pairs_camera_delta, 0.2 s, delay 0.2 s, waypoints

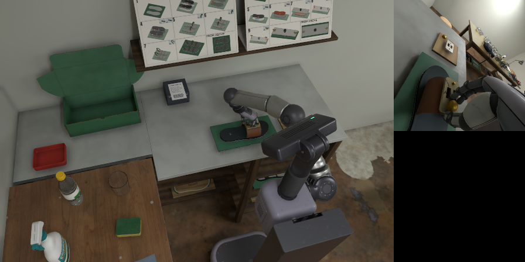R 243 -37 1507, -2 59 80, 97 20 -12, 24, tips 13 21 105, 20 57 106, 5 58 105, -8 34 56. Base. Camera 1274, 2 -60 -80

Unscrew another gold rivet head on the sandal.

position x=+0 y=+0 z=+0 rotation rx=-0.4 ry=-0.4 rz=-0.3 grip=-10 thumb thumb_x=+0 thumb_y=+5 thumb_z=+0 index index_x=+0 index_y=-7 index_z=+0 middle middle_x=+0 middle_y=-4 middle_z=+0 ring ring_x=+0 ring_y=+0 ring_z=-1 | base forward=+1 left=+0 turn_left=+0.0
